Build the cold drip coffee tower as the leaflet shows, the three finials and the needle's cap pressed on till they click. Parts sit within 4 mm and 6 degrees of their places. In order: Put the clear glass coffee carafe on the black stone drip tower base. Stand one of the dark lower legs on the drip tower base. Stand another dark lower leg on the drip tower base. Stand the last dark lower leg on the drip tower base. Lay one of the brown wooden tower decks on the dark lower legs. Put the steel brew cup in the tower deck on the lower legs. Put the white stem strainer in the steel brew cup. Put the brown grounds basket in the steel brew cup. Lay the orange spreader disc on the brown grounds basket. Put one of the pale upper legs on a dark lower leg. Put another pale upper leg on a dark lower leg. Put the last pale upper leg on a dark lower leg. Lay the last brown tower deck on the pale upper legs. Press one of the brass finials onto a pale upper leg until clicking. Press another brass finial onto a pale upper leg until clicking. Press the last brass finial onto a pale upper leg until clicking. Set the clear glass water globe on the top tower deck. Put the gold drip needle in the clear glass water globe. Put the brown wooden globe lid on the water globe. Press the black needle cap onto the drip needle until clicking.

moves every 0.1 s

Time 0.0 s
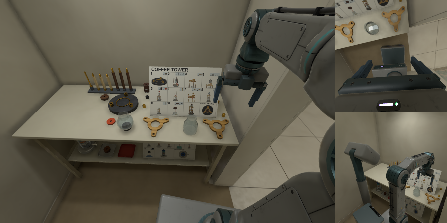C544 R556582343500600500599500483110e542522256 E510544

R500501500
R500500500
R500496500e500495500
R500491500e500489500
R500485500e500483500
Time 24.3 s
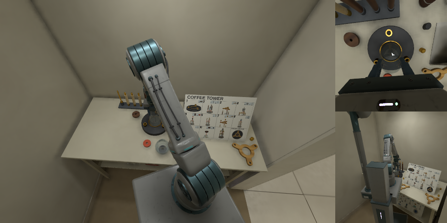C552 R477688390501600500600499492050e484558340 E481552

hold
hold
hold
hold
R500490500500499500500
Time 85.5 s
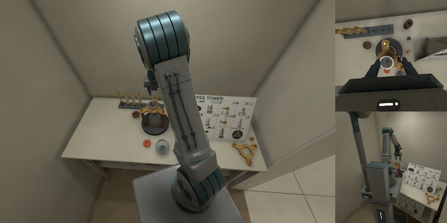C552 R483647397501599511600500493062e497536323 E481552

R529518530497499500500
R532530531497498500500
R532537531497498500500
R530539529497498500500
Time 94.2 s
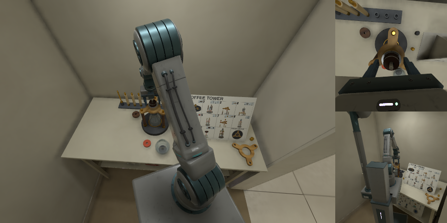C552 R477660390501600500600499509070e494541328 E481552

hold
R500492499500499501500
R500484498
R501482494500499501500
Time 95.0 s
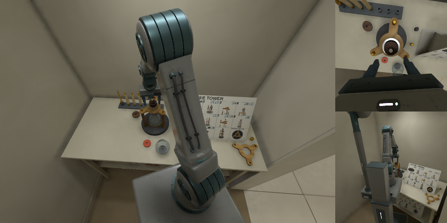C552 R477651380500600501599500515070e498534320 E481552

R495509459499493500500
R490522458500492500500
R487532460500491500500
R484540464500490500500
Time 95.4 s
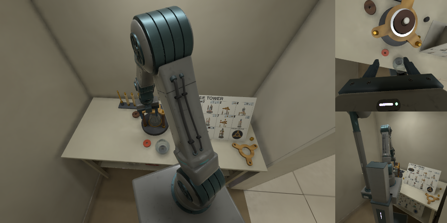C552 R473661363500600500596500527070e496532315 E481552

R483544468500490500500
R485548473500491500500
R487550478499491500500
R490553485499491500500
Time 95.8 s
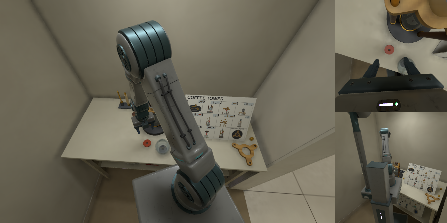C552 R467681353500600499592500540070e487540322 E481552

R494554490500492500500
R497549494500493500500
R499542497500495500500
R499532499500497500500
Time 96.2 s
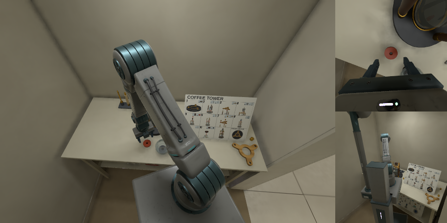C552 R466700350500600499588500548070e478555333 E481552

R500524500
R500513500501499501500
hold
R500501500500500500500
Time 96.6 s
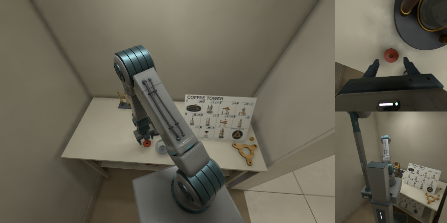C552 R466704350500600500587500549070e476560337 E481552

hold
R500501500
R501502500
R501509500
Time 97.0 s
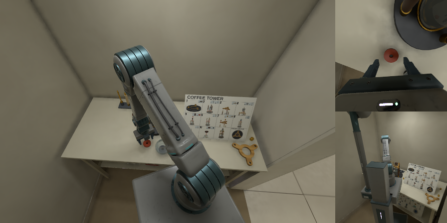C552 R466705350500600500587500549070e475560337 E481552

R500517501
R500521501
R500520500
R500516500
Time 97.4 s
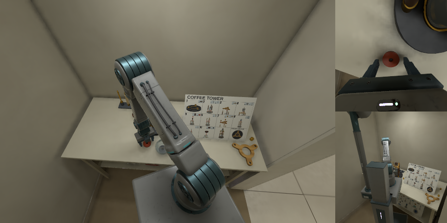C552 R466713350500600499587500549070e473567340 E481552

R500512500501500500500
R501508500
hold
R500501500
hold
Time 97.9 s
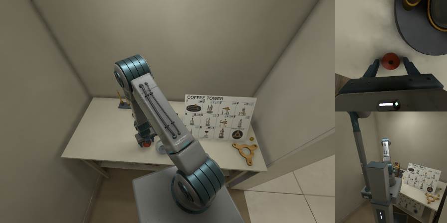C552 R466715350500600500587500549070e472570341 E481552

R500501500500500500460
R500501500500500500460
R500501500500500500460
R500501500500500500490
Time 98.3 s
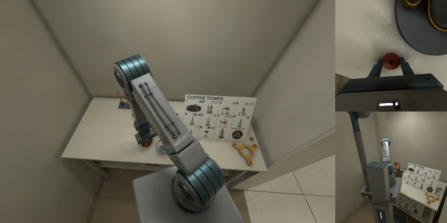C552 R466715350500600500587500549050e472570341 E481552

R501499500500500500490
R501489500500500500490
R500477500
R500464500500501500500
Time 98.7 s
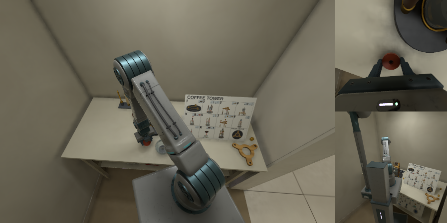C552 R466708350500600500587500549050e473565339 E481552

R500455501
R500449501
R500448502499501500500
R501447503
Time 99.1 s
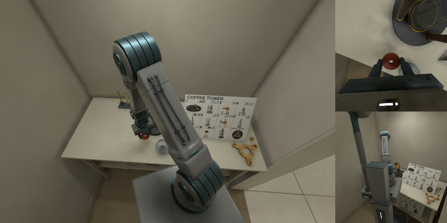C552 R466687351500600500588500547050e481548328 E481552

R502447504500501500500
R502447506500501500500
R502448509
R504450515500501500500
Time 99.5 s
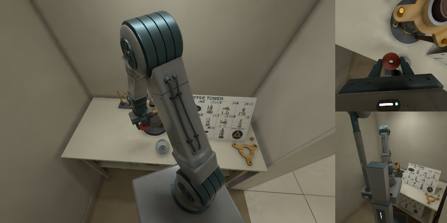C552 R467667354500600500589500546050e492534315 E481552

R507453521500502500500
R508458527
R510464531
R510471536500501499500
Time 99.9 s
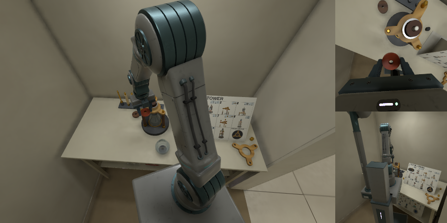C552 R470647366500600500589500545050e500529309 E481552

R511477540
R511487542500501500500
R512497542
R511507536500501500500
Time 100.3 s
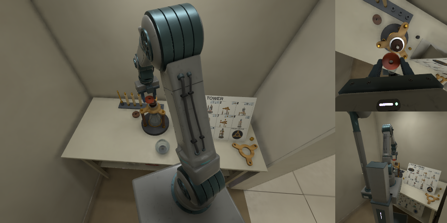C552 R474642381500600500590500544050e501531316 E481552

R508512529
R505515519
R503514510e495507509
R502510504e496504503
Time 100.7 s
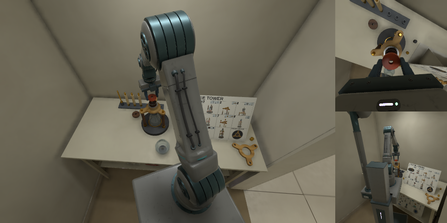C552 R477647390500600500590500543050e499536323 E481552

hold
hold
hold
R500502499
R499504499
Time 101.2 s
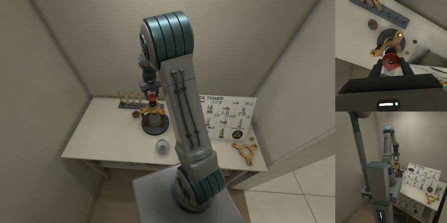C552 R477648390500600500590500543050e499536323 E481552

R499506499
R500507500
R500507500
R500507500
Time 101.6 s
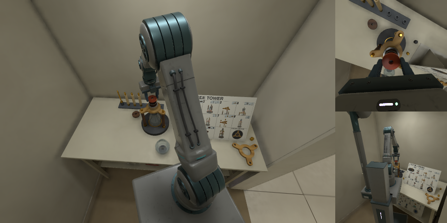C552 R477650390500600500590500543050e498537324 E481552

R500507500
R500506500
R501506500
R501506500
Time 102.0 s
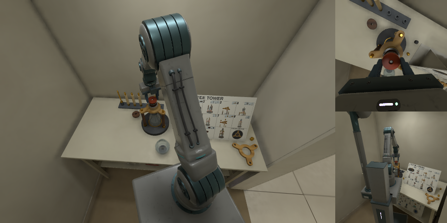C552 R477653390500600500590500543050e498538325 E481552

R500507500
R500507500
R500507500
R500506500
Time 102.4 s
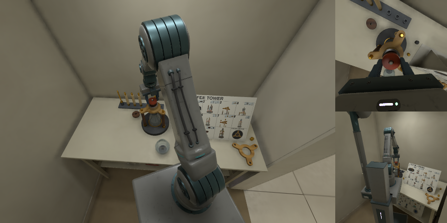C552 R477655390500600500590500543050e497539327 E481552

R500505500
hold
R500501500
hold
hold
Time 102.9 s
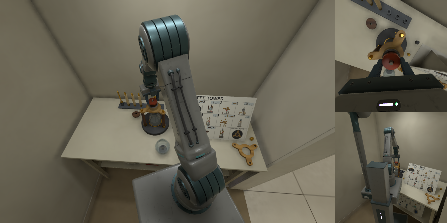C552 R477655390500600500590500543050e497539327 E481552

hold
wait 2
R500501500500500500516
hold
hold
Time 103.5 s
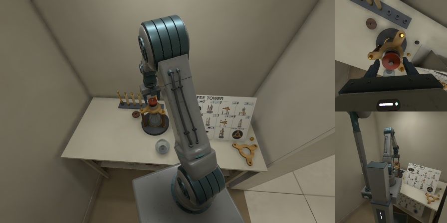C552 R477655390500600500590500543066e497539327 E481552

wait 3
R499494502
R497488505501500501500
R494485510
R490486515501499501500
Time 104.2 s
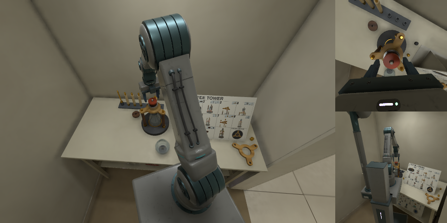C552 R476651392499600501590500543066e498538326 E481552

R484490524502499501500
R478496530503499501500
R472507536503498501500
R469516539503498501500
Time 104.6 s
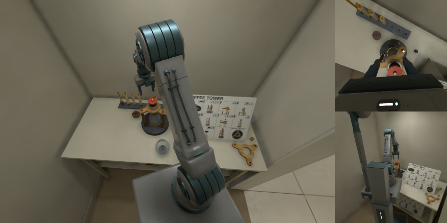C552 R467649404498600504589500545066e494544332 E481552

R468524540504498502500
R469527539505498503500
R471529539504498503500
R473530538504498502500
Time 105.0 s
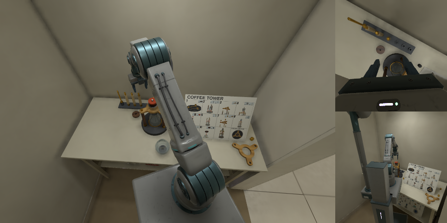C552 R454659420495599509588500547066e487559344 E481552

R478530533
R483527525503499501500
R490524516
R496520508501500501500
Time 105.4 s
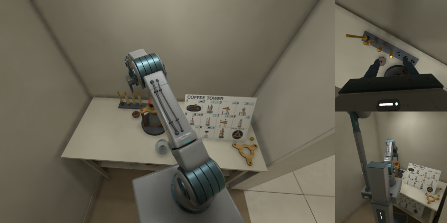C552 R447669430494599512587499549066e483574351 E481552

R499512503
hold
hold
hold
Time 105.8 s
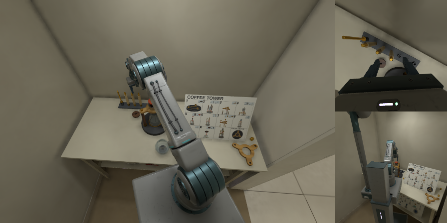C552 R447673432494599512587500548066e482577352 E481552

R500511500500500500470
R499522501
R499532501
R500535501
